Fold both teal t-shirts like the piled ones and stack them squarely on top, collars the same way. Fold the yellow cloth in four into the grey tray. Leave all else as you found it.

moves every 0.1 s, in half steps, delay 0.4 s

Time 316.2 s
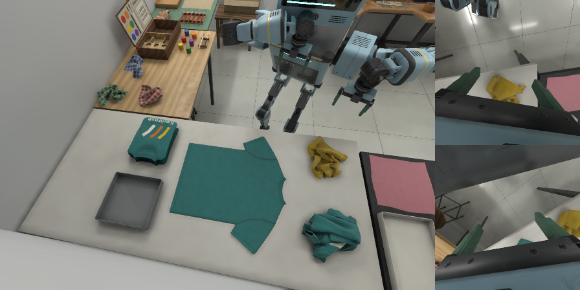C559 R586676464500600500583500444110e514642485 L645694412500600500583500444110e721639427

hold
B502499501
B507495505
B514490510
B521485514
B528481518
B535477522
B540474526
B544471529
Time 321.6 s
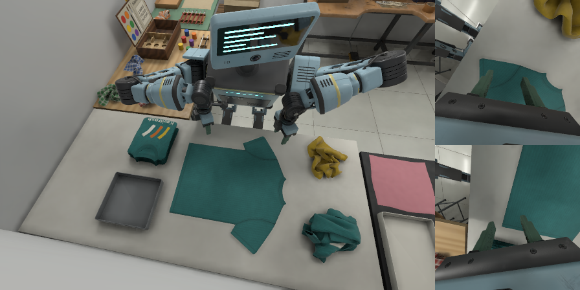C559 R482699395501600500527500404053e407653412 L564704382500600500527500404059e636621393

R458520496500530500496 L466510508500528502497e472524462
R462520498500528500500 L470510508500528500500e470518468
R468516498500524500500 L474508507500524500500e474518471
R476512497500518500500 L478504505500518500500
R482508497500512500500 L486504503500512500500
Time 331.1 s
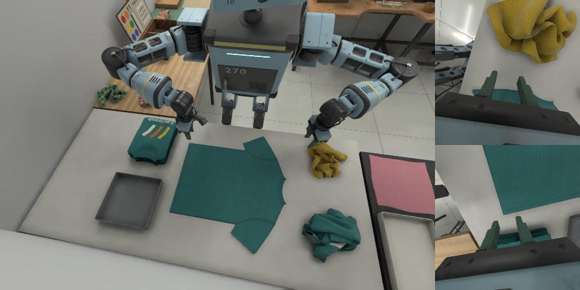C559 R463708393500600500480500402035e398635431 L597709378494600502505502400043e670645414

L484496499500512496500e487494475
L486498499500512496500e487494477
L490498499498510498500e489494485
L492498498498508498500e491492486
L494498500500508498500e491494486
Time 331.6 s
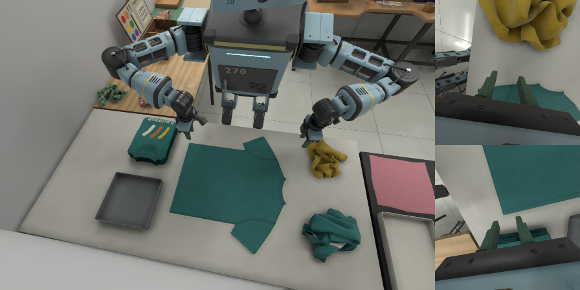C559 R463708393500600500480500402035e398635431 L591708377496600501491501400043e666644406

L494498498500506498500e493494488
L496498498500504498500
L498498500498504498500
hold
L498500500
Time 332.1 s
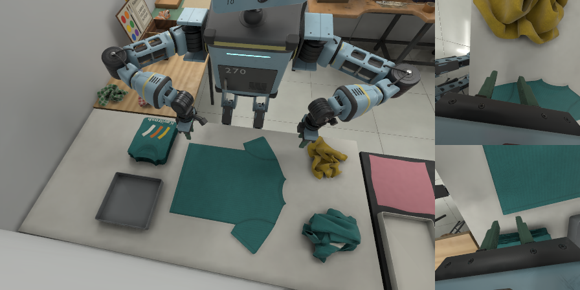C559 R463708393500600500480500402035e398635431 L589707377499600501482500402043e663642401

hold
hold
R498502498 L483502513
R496504498 L463504526502500500497
R494510496 L444510537
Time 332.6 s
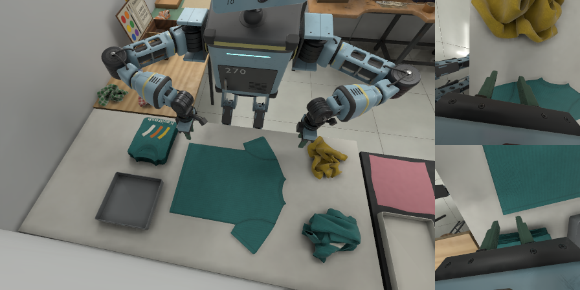C559 R463708393500600500480500402035e398635431 L588707377500600500480500402043e662642400

R494516496500500500497 L430518544e447518441
R496524496 L429526548
R496530494 L434532542
R496536496 L438538536
R496540498 L442542531500500500500
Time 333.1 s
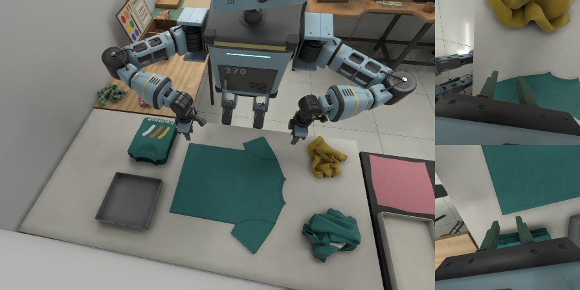C559 R462710393500600500480500402035e398636432 L579709383500600500480500402040e657644394

R498544498 L445546525
R498546498 L449548519
R498546500 L459548512
R500544500 L468546508e461528490
R500538500 L478538505
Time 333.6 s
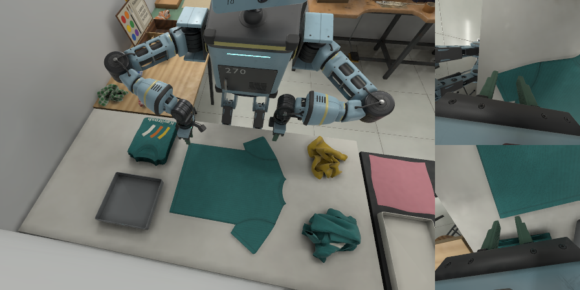C559 R461719392500600500480500402032e398640431 L562719394500600500480500402040e639653380

R500530500 L486528503500500500500
R500516500 L492516500
hold
L500500500
hold
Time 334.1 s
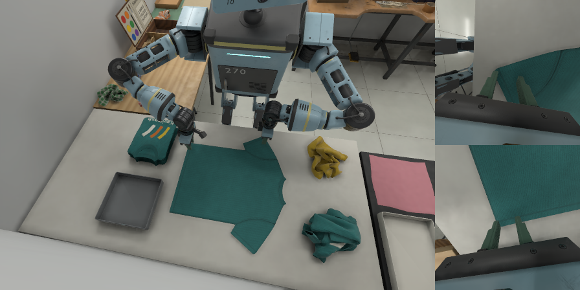C559 R461730392500600500480500402032e399646429 L552730396500600500480500402040e627663376

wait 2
R500502500 L500502500
R500504500 L500504500
R500508500 L500508500
R500510500e504498494 L500510500
R500510500 L500510500
R500508498 L500508500
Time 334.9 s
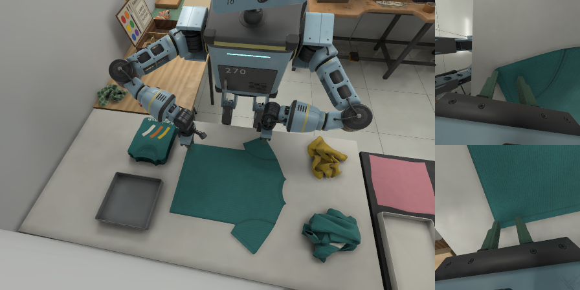C559 R461732392500600500480500402032e400647429 L552732396500600500480500402040e626664376

R500506500 L500506500
R500504502 L500504500
hold
L500500500500500500497
hold
